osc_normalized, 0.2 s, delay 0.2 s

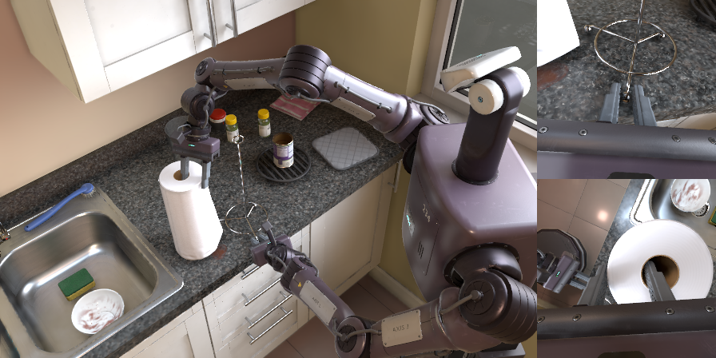R 611 -328 280, 15 34 -93, 91 -41 0, 45. L 462 -331 18, 36 -79 -50, -91 -42 0, 16. Camera 445 674 1235, -2 -72 -69, -100 7 -4

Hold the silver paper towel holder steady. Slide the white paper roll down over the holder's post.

[-0.047, 0.027, 0.220, -0.001, -0.015, -0.176, 0.22, 0.000, 0.000, 0.000, 0.000, 0.000, 0.000, 0.76]
